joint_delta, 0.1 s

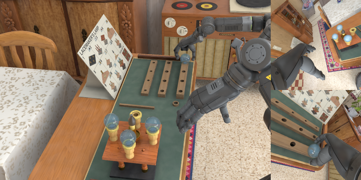R joints 115 122 -120 105 68 -50 13, 264 -621 75, 0 0 -100, 92 -38 0, 67, tips 15 6 124, 24 88 125, 7 88 125, -10 40 66, -22 39 60. L joints 116 59 -68 116 90 -104 57, 377 244 433, 0 0 -100, -100 0 0, 96, tips 15 12 123, 21 -106 124, 4 -106 125, -13 -107 122, -28 -104 102. Torso joints 363. Base. Camera 545 818 994, 0 -79 -61, -100 4 -6

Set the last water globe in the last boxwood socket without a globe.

R500500500500500499500491t500505500i500494500m500495500r500500500l500500500 B500500500
